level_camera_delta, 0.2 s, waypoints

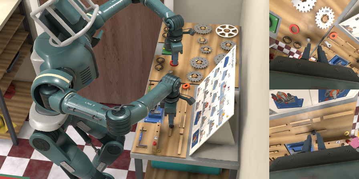R 86 1368 1321, 1 100 0, -14 0 -99, 19. L 121 1316 1657, -1 100 0, 16 0 -99, 24. Base. Camera 1428, -3 67 74, 100 5 0

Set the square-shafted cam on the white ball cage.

R501513501500500500500 L500500501500499500500 B499500500
